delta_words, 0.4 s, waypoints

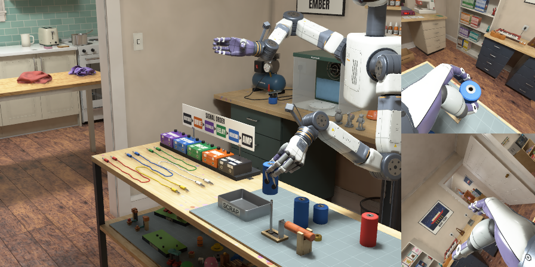R 110 260 2155, -42 -7 -90, -89 -14 43, 96, tips 15 -12 123, 21 106 124, 4 106 125, -13 107 122, -28 104 102. L 215 591 1611, -73 69 3, 3 0 100, 44, tips 15 -17 124, 24 -75 125, 6 -77 125, -10 -42 56, -22 -42 51. Base. Camera 827, 0 28 96, 100 1 0

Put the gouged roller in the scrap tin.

R away 1 L left 43 down 13 away 122 tipaway 1 cw 5 close 14t501485497i499507499m500509498r500500500l500500500 B500500500
